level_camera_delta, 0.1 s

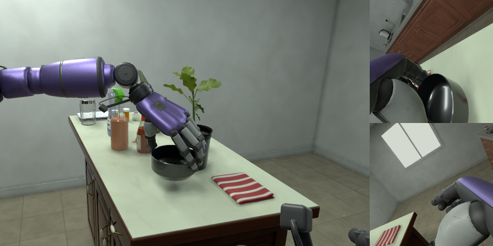R 200 314 411, -18 37 91, 98 0 19, 168, tips 26 -19 216, 37 182 218, 7 183 219, -22 184 213, -49 181 180. L -25 437 1068, 22 93 28, -80 1 60, 168, tips 27 17 216, 37 -186 217, 7 -183 219, -22 -178 212, -49 -177 182. Camera 555, 1 28 96, 100 -4 0

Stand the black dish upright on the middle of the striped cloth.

R500499500500499500500 L544495482500496494492t500470506i500517505m500512501r500500500l500500500
